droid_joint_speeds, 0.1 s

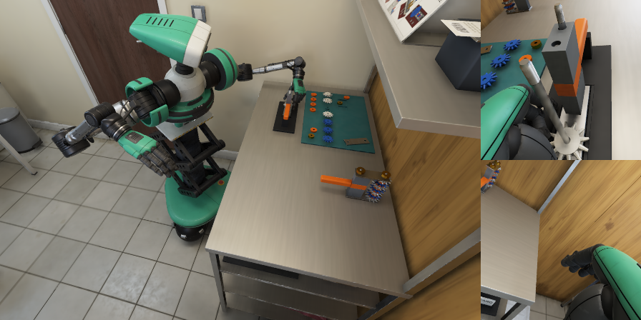R joints 144 111 -92 130 -83 72 -172, 415 -366 252, 30 9 -95, 92 25 31, 96, tips 15 -12 123, 21 106 124, 4 106 125, -13 107 122, -28 104 102. L joints -21 53 58 100 103 -97 -35, 325 489 36, -19 -32 -93, -87 49 1, 71, tips 15 12 123, 15 -105 124, 6 -44 74, -10 -41 65, -22 -39 59. Torso joints 166. Base. Camera 961 -575 815, -49 50 -71, 73 69 -1

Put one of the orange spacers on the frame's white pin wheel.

[0.00, 0.00, 0.00, 0.00, 0.00, 0.00, 0.00, 0.00, 0.000, 0.000, 0.000, 0.000, 0.000, 0.000, 0.000, 0.000, 0.000, 0.000, 0.000, 0.000, 0.000, 0.000, 0.000, 0.02, 0.05, 0.12, -0.01, 0.04, -0.09, 0.10, 0.33, 0.000, -0.046, 0.004, 0.001, 0.049, 0.006, 0.000, 0.000, 0.000, 0.000, 0.011, 0.009, 0.000, 0.000, 0.000, 0.000, 0.000, 0.000, 0.00]
